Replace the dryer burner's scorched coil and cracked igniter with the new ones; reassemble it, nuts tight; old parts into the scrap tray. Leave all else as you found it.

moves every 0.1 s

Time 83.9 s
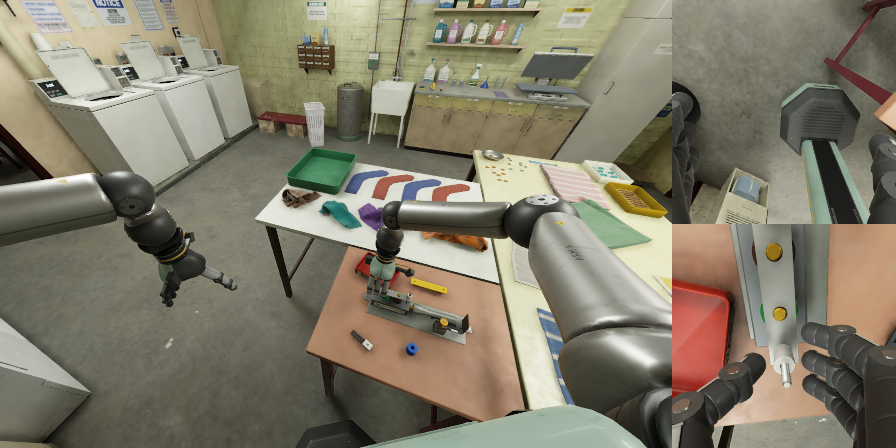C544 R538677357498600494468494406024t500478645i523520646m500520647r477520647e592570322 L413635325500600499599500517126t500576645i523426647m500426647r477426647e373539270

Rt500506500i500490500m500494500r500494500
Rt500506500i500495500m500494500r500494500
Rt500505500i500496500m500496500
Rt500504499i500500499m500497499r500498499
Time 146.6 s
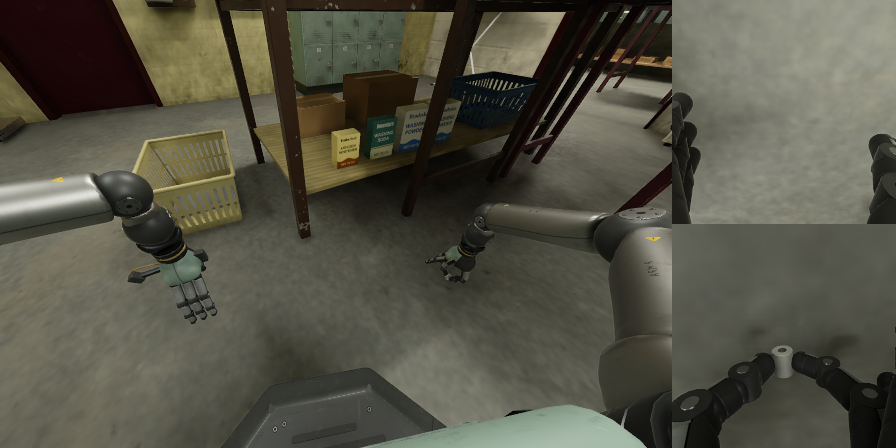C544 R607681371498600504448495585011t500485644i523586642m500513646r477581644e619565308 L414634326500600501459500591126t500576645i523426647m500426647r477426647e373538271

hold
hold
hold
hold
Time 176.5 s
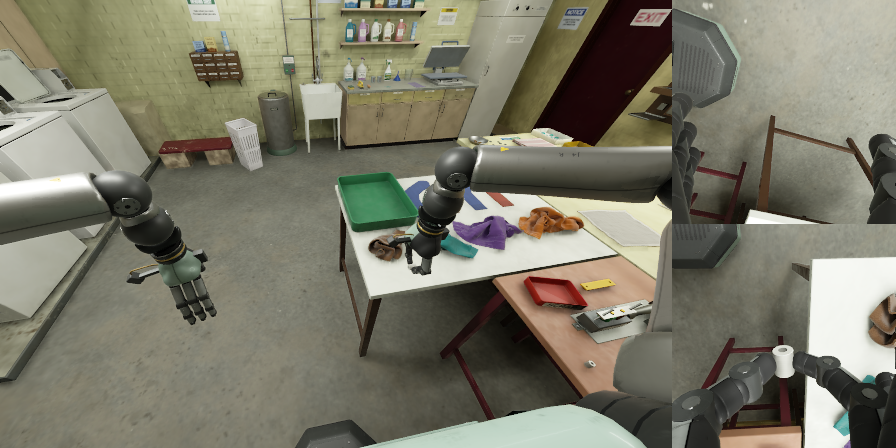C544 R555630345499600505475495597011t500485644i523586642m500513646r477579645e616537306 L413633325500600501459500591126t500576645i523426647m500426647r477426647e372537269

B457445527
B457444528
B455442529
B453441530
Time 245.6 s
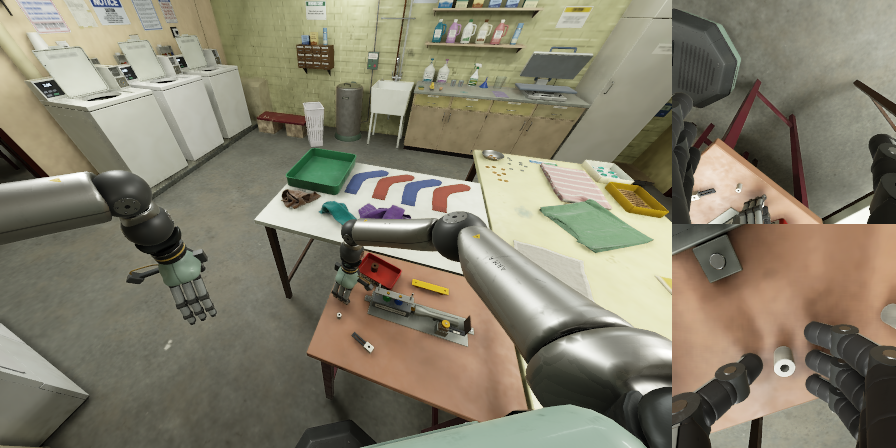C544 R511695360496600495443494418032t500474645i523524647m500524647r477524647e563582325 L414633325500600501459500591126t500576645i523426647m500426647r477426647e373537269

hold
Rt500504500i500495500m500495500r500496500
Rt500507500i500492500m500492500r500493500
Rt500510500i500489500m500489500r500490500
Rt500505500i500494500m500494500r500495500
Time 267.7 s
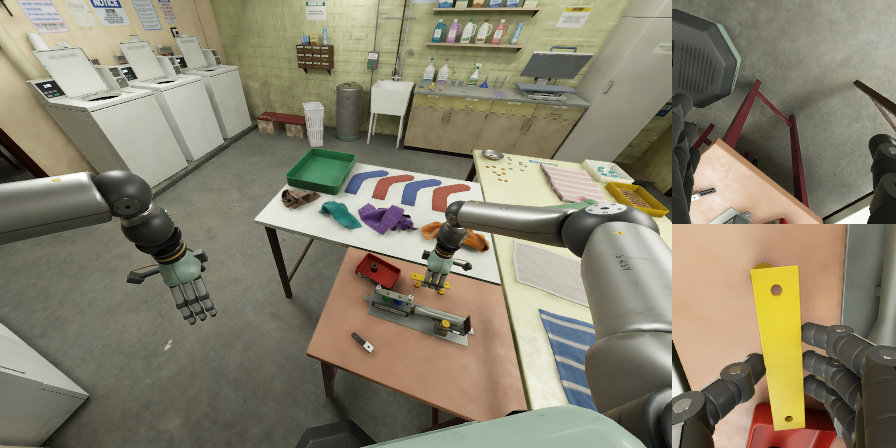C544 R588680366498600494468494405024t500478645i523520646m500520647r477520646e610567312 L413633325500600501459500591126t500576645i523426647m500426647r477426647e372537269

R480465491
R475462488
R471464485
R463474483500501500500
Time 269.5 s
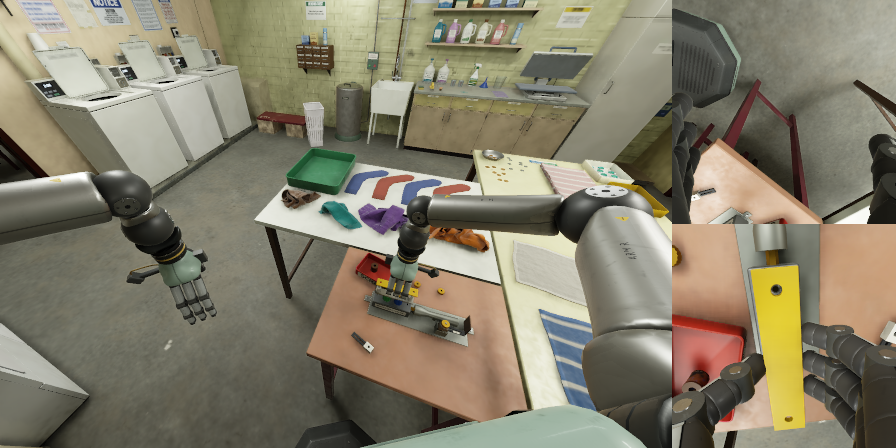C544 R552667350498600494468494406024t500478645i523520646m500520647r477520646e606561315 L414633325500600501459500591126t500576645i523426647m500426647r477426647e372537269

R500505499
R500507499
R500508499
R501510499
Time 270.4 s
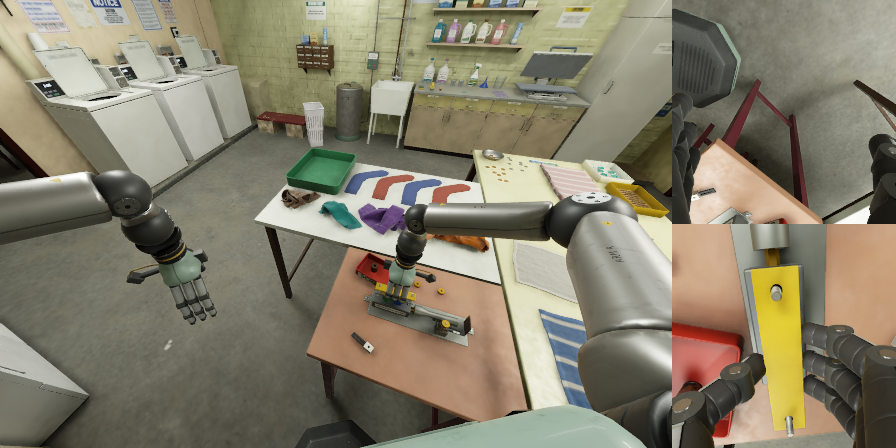C544 R552674350498600494468494406024t500478645i523520646m500520647r477520646e605565316 L414633325500600501459500591126t500576645i523426647m500426647r477426647e372537269

hold
R500499499500499500500t500506498i500497499m500496499r500498499
Rt500502500i500499500m500499500r500499500
Rt500499500i500501500m500501500r500501500
R501499499500501500500
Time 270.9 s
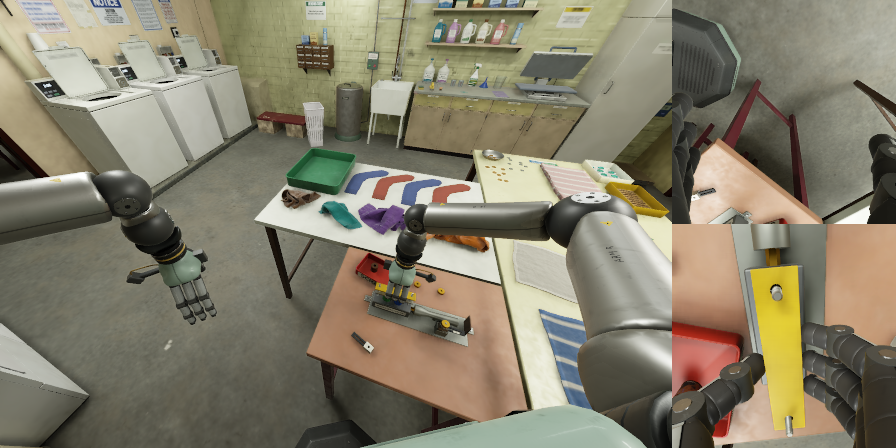C544 R552674350498600494468494405025t500478645i523521646m500521647r477521646e605565316 L414633325500600501458500591126t500576645i523426647m500426647r477426647e372537269

Rt500499500i500501500m500501500r500501500
R500497499t500499500i500501500m500501500r500501500
R500486499t500497500i500503500m500503500r500503500
R501474499500499500500t500496500i500504500m500504500r500503500
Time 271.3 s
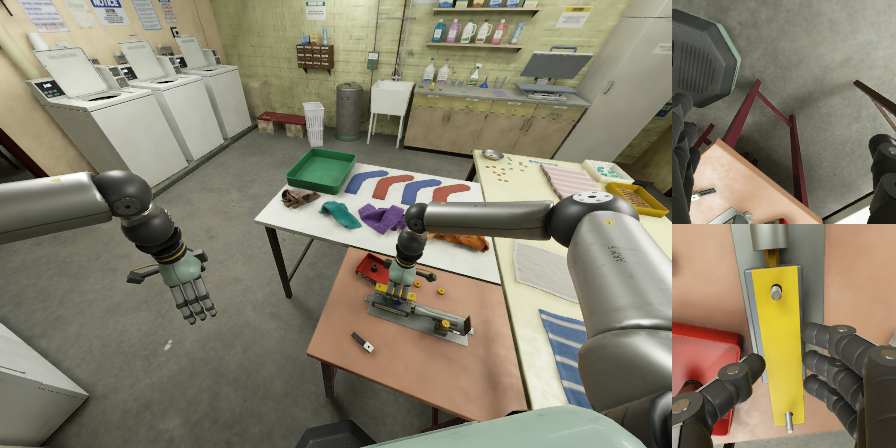C544 R552672350498600494468494406029t500476645i523522646m500522647r477522646e605564316 L414633325500600500459500591126t500576645i523426647m500426647r477426647e372537269

R506472503500494500500m500504500r500503500
R512478507501487500500
R519488512501476500500e501486501
R524497516501466500500r500501500
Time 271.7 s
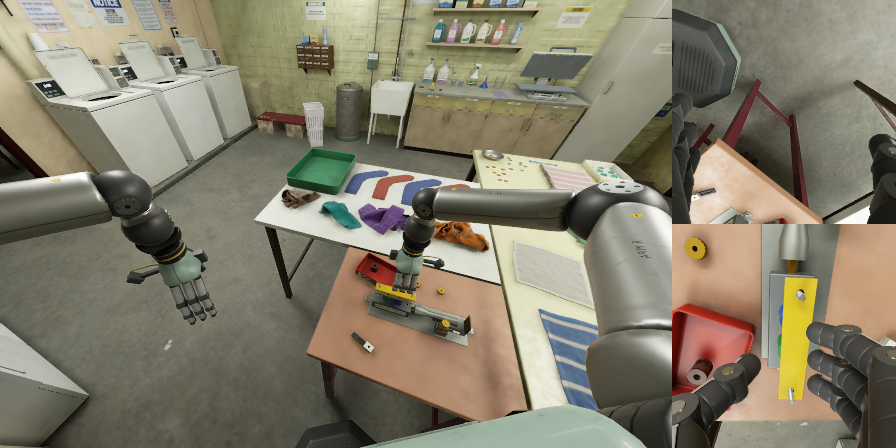C544 R557663353499600495487495401036t500473645i523525646m500526647r477525646e608557315 L414633325500600501459500591126t500576645i523426647m500426647r477426647e372537269

R528506520502458500500
R532515521502455500500
R531527520502458501500
R529537518502463501500
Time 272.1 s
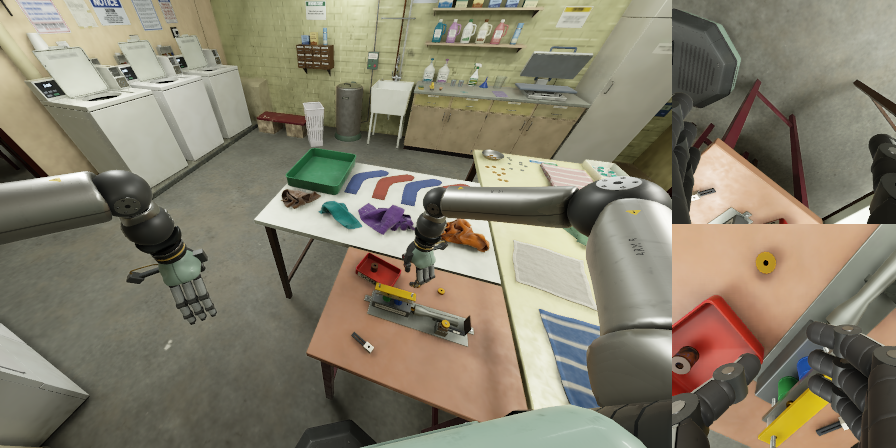C544 R569669363501600497547497412036t500473645i523525646m500526647r477526647e608557315 L414633325500600501459500591126t500576645i523426647m500426647r477426647e372537269

R528543517502465501500
R524543516502467501500e487526505
R520538513502472501500
R513526509502480501500
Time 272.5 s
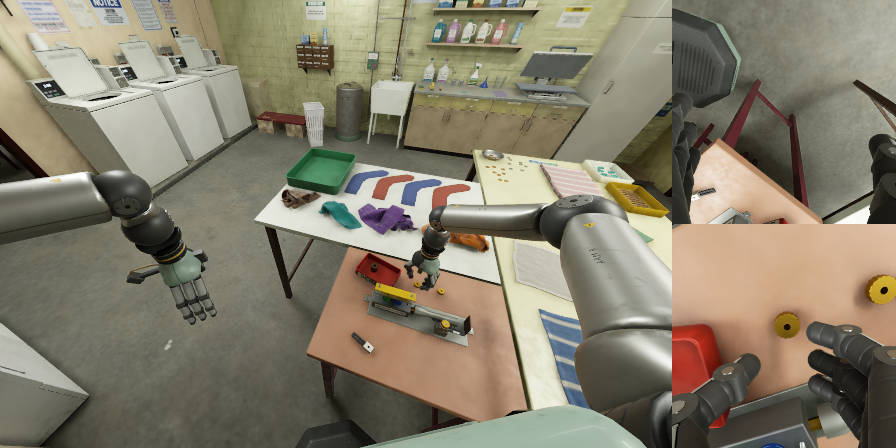C544 R580687370500600499582499443036t500473645i523525646m500526647r477526647e603567317 L413634325500600501459500591126t500576645i523426647m500426647r477426647e372537269

R508514504501489500500
hold
hold
hold
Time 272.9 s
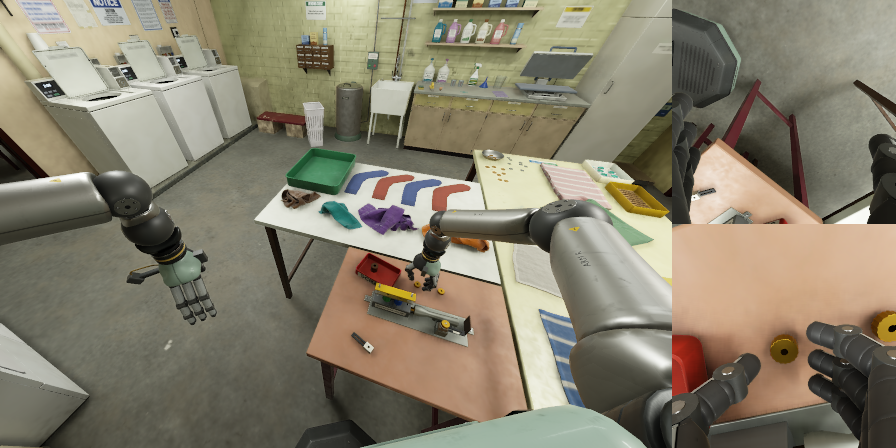C544 R582691372500600500588500452036t500473645i523525646m500526647r477526647e601569317 L414634325500600501459500591126t500576645i523426647m500426647r477426647e372537269

R500504499
R500509499
R499511498
R499510498
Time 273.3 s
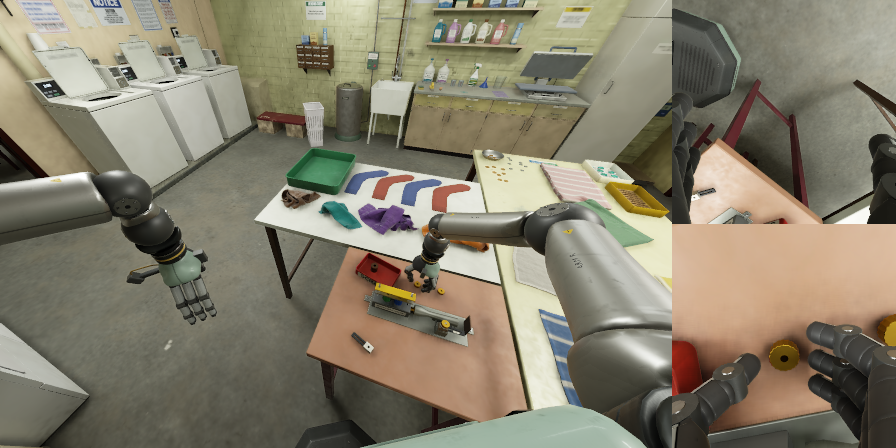C544 R582695372500600500588500452036t500473645i523525646m500526647r477526647e600572318 L413634325500600501458500591126t500576645i523426647m500426647r477426647e372537269

hold
hold
R501499499
hold
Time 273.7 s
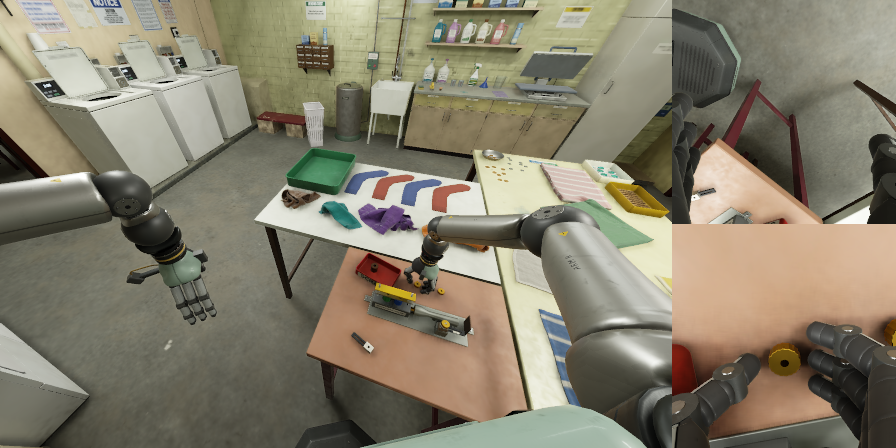C544 R582696371500600500588500452036t500473645i523525646m500526647r477526647e599573318 L414634325500600501459500591126t500576645i523426647m500426647r477426647e372537269

R500499499t500502500i500499500m500497500r500498500
Rt500505500i500495500m500494500r500495500
Rt500505500
Rt500505500i500495500m500494500r500495500
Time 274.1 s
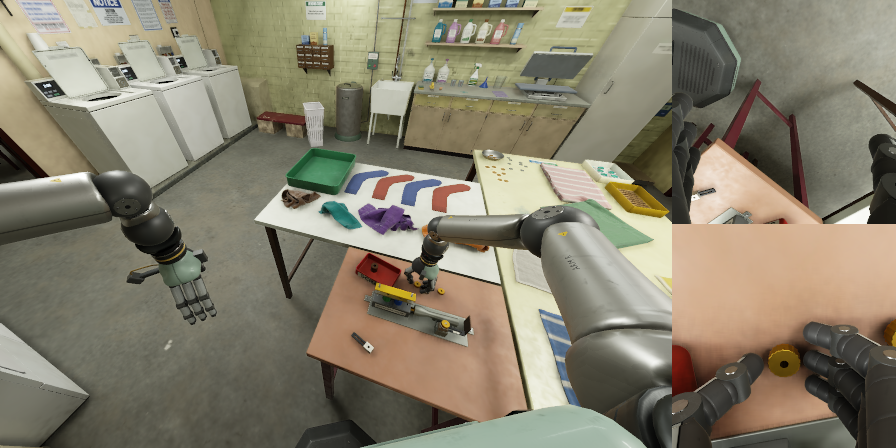C544 R582696371500600500588500452028t500476645i523522646m500522647r477522647e599573318 L413634325500600501458500591126t500576645i523426647m500426647r477426647e372537269

Rt500505500i500495500m500495500r500495500
Rt500505500i500495500r500495500
Rt500503499i500499500m500498499r500499500
Rt500506498i500499499m500496498r500499499
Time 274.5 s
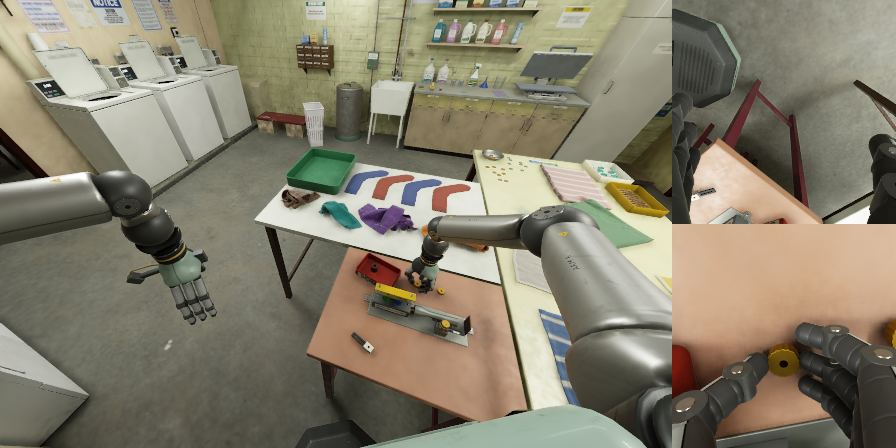C544 R582696371500600500588500452021t500480645i523517646m500518647r477517647e599573318 L414634325500600501459500591126t500576645i523426647m500426647r477426647e372537269

R500498499i500499499r500499499
R500495499t500506498i500498499m500494498r500498499
R500490499i500498500r500498500
R500486499
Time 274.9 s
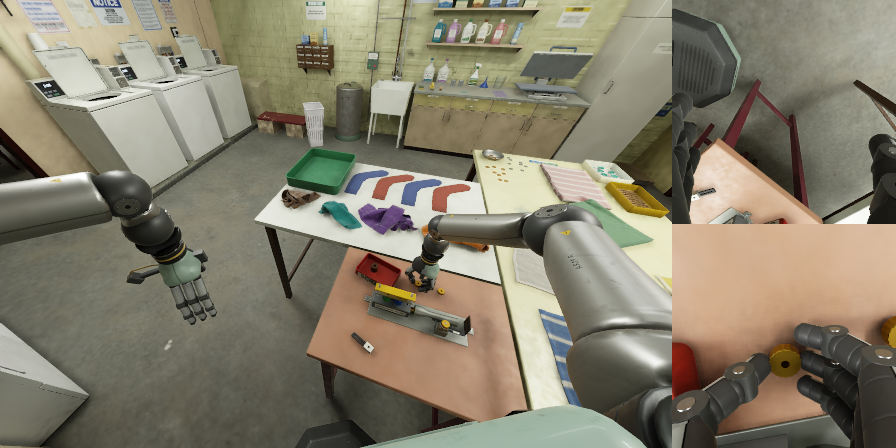C544 R582694371500600500588500452020t500482644i523516646m500519647r477516646e600571318 L414634325500600500459500591126t500576645i523426647m500426647r477426647e372537269

R500486498
R500491498
R500496499
hold
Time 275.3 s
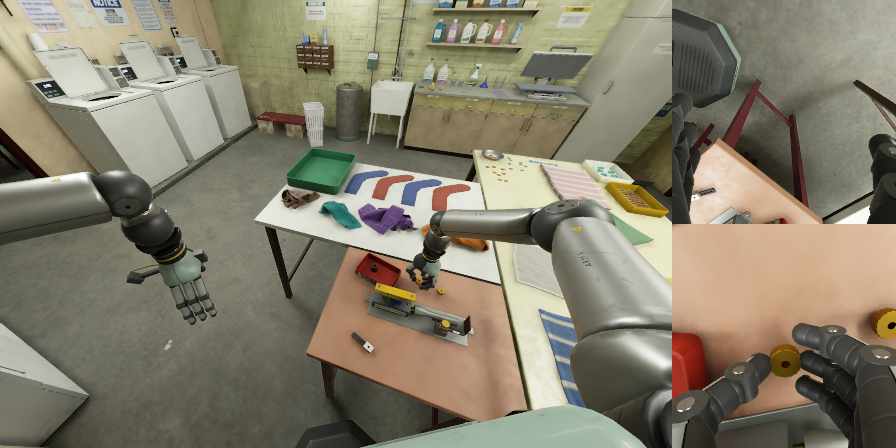C544 R582691371500600500588500452020t500482644i523515646m500519647r477515646e602569317 L413634325500600501459500591126t500576645i523426647m500426647r477426647e372537269

R500499499
R499497498500498500500
R492489495500492500500
R484478492500485500500e503487500
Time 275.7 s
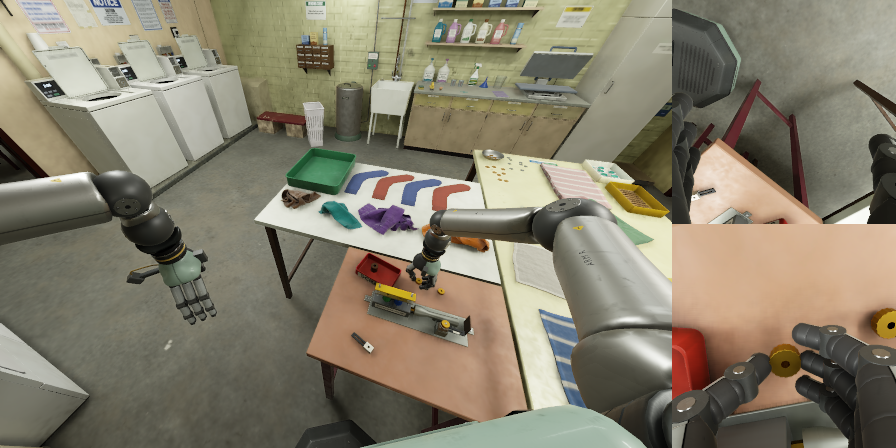C544 R581689371500600500590500456020t500482644i523515646m500519647r477515646e602568317 L413634325500600500459500591126t500576645i523426647m500426647r477426647e372537268

R475467489500478500500e507485497
R470461488500473500500e504481499
R468459487500471500500
R467461486500470500500
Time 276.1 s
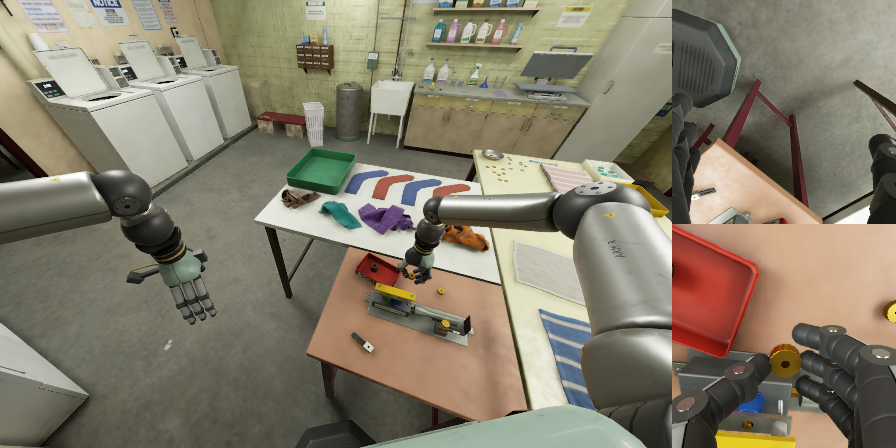C544 R568674366500600501600500493020t500482644i523515646m500519647r477515646e605558316 L413633325500600501458500591126t500576645i523426647m500426647r477426647e372537269

R463467485499466500500
R459474484499462500500
R459484483499462500500
R462492484500464500500
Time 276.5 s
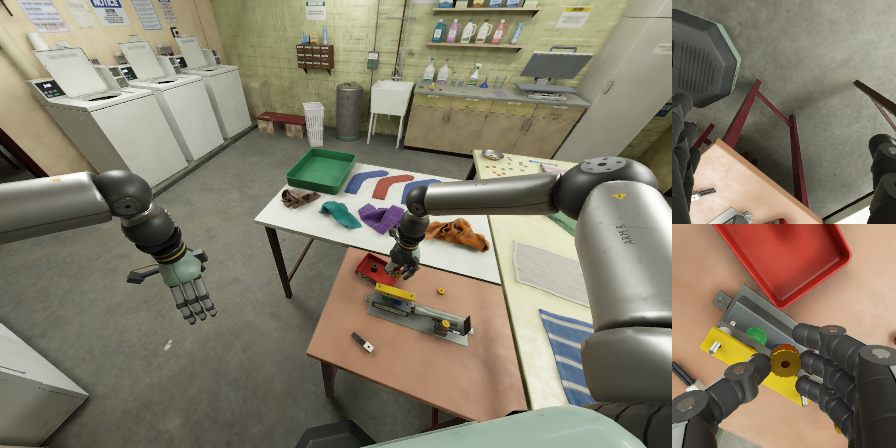C544 R552663360501600500589499545020t500482644i523515646m500519647r477515646e600550319 L414633325500600500459500591126t500576645i523426647m500426647r477426647e372537269

R469497487500468501500
R475500489500472501500
R482505492500482501500
R487509493499491500500
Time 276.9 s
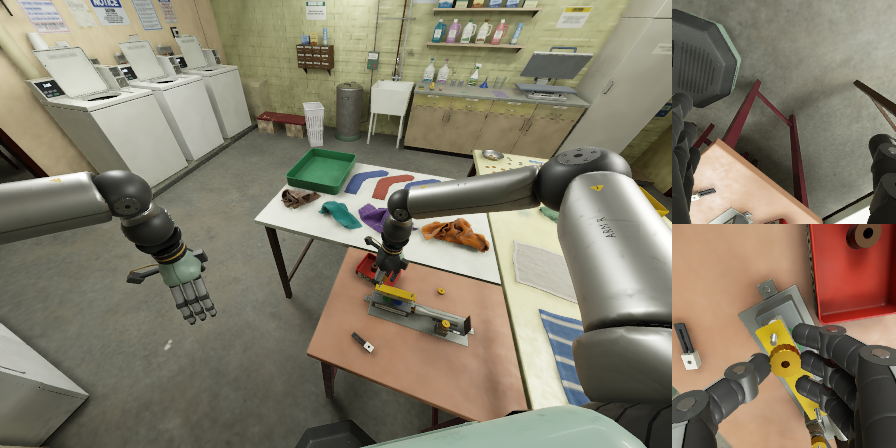C544 R541663355500600501565500576020t500482644i523515646m500519647r477515646e593549322 L414633325500600501459500591126t500576645i523426647m500426647r477426647e372537269

R494507496499497500500
R498502498500499500500
hold
hold
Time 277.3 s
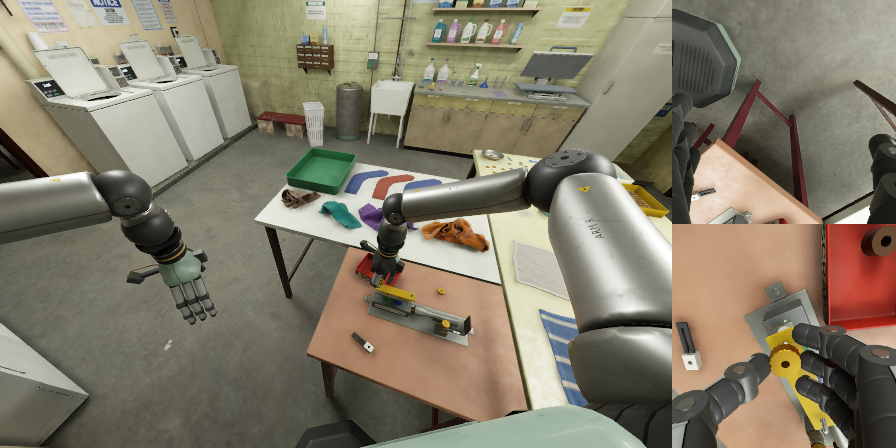C544 R539665354500600500562500578020t500482644i523515646m500519647r477515646e591550323 L414633325500600501459500591126t500576645i523426647m500426647r477426647e372537269

hold
hold
R501499499
R502499499
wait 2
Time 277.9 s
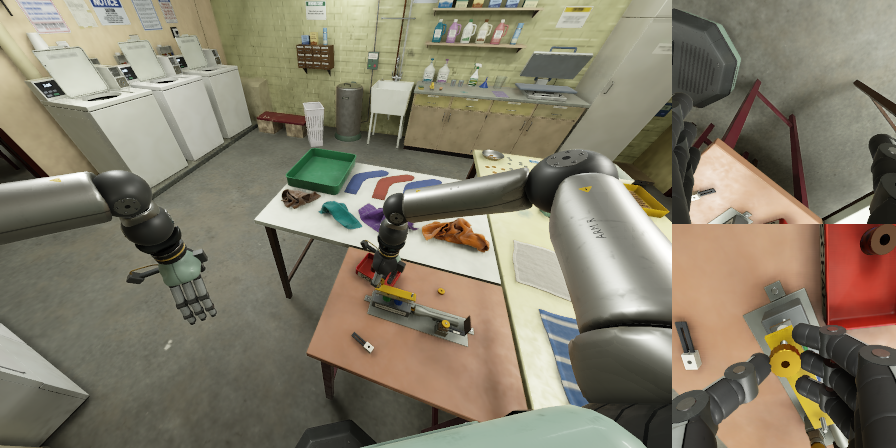C544 R539665354500600500562500578020t500482644i523515646m500519647r477515646e592550323 L414633325500600501458500591126t500576645i523426647m500426647r477426647e372537269

R500499499
hold
R500502499
R501506499
R501510499t500504499m500492498
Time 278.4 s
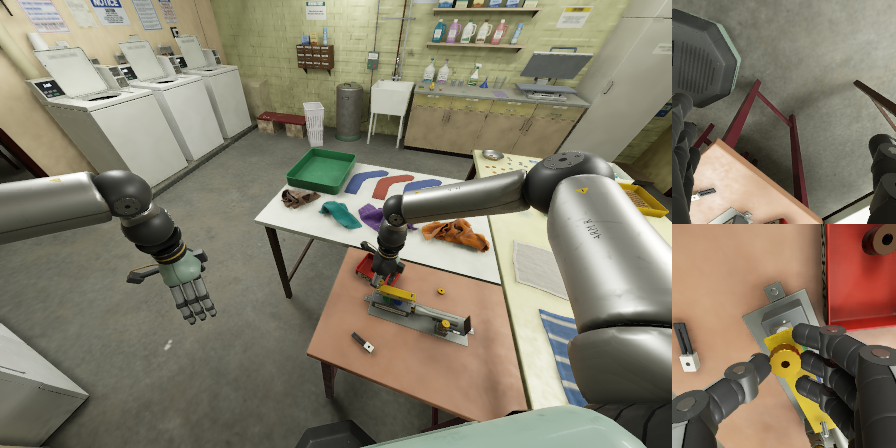C544 R539667355500600500562500578019t500482644i523515646m500519647r477515646e591551323 L414633325500600501459500591126t500576645i523426647m500426647r477426647e372537269

R500511499
R500507498
hold
R500499499
hold
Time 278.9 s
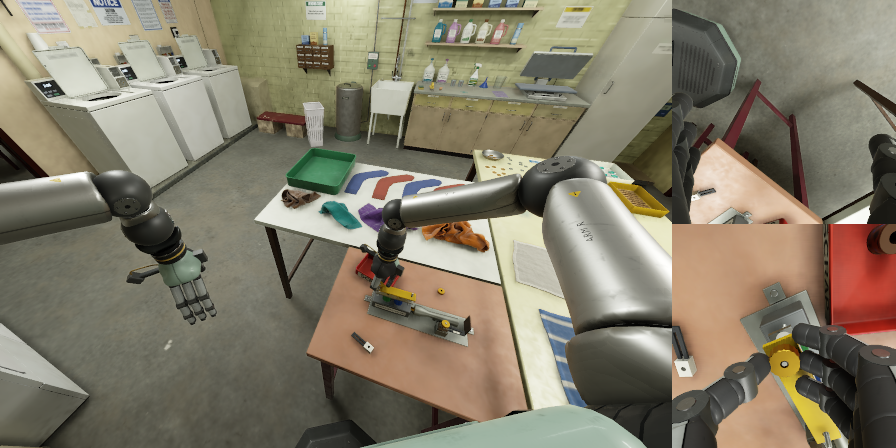C544 R539670354500600500562500578019t500481645i523515646m500518647r477515646e590553324 L414633325500600501459500591126t500576645i523426647m500426647r477426647e372537269

hold
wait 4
R500499500500508500500t500508497i500498499m500492497r500498499
R500499500500518500500t500510497i500497499m500491497r500497499
R500499500501533500500
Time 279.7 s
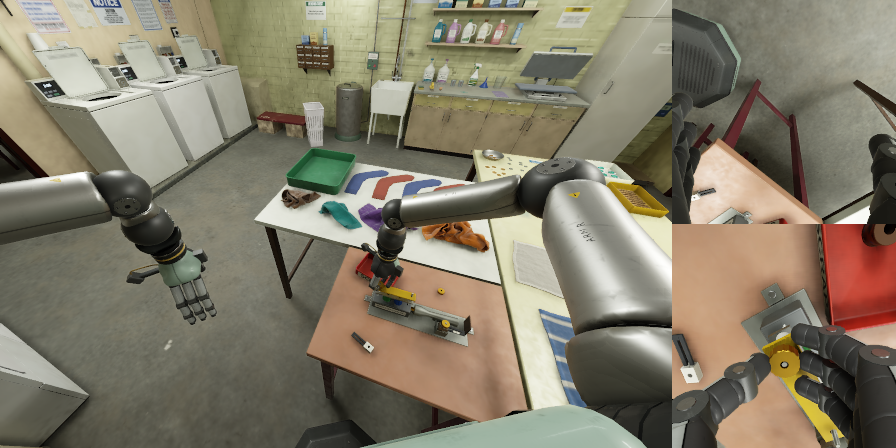C544 R539670354500600500571500570019t500482645i523514645m500518647r477514645e591554324 L414633325500600501458500591126t500576645i523426647m500426647r477426647e372537269

R500499500501546500500e503508499 Le501500502
R501499500500552500500m500490497
R501499500500554500500t500508497m500490497
R501499500500554500500t500506498i500501501m500492498r500501501
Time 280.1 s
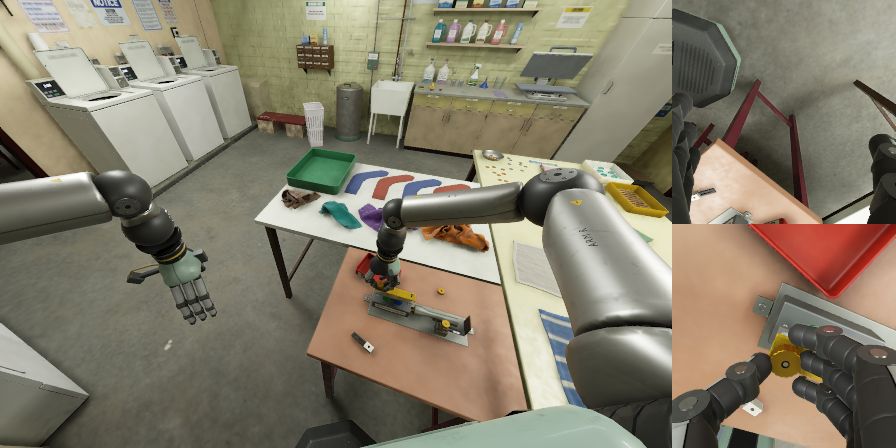C544 R539670355500600500600500504019t500482645i523512645m500519647r477513645e593558323 L414634325500600501458500591126t500576645i523426647m500426647r477426647e372537269

R501499500500553500500
R501499499500554500500t500505498m500493498
R501499499500554500500t500504499i500501500r500501500
R501499499500554500500t500503499i500502500m500494498r500502500e501508499
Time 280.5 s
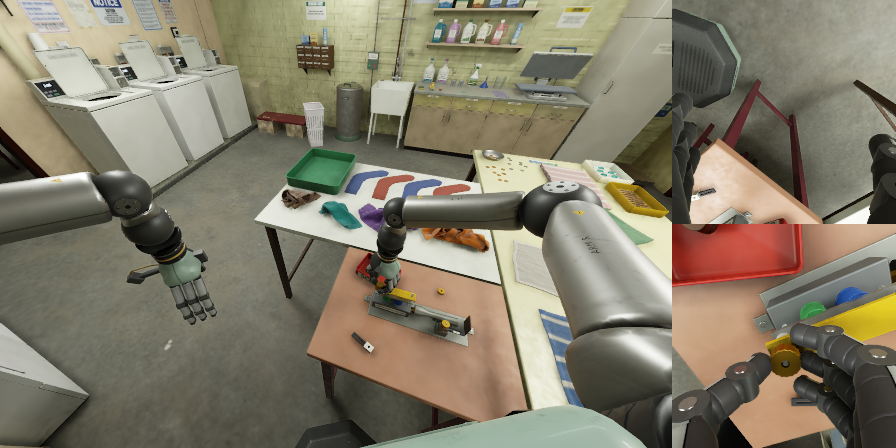C544 R539670355500600500573500432019t500482645i523514646m500519647r477514646e595563321 L414634325500600501459500591126t500576645i523426647m500426647r477426647e372537269

R501499499500554500500t500502499
R501499499500554500500t500502499
R501499499500553500500t500503499m500492498
R501499499500554500500t500507498i500498500m500491498r500498500
